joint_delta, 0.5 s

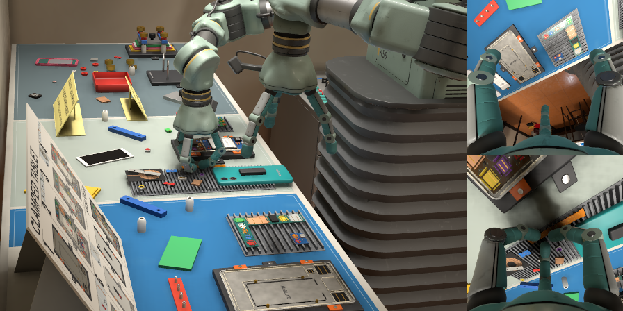R joints 75 26 -89 97 -136 104 102, 484 -90 11, -2 2 -100, -45 89 2, 14, tips 0 -17 132, 12 7 132, -12 7 132. L joints 114 55 -102 120 -110 109 -61, 409 263 221, 0 0 -100, 0 -100 0, 142, tips 0 82 147, 71 -41 147, -71 -41 147. Torso joints 359. Base. Camera 786 1410 696, -23 -89 -39, -97 22 6

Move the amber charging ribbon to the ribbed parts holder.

R500500500498500500499512t500494500i506503501m495503500 B500500500
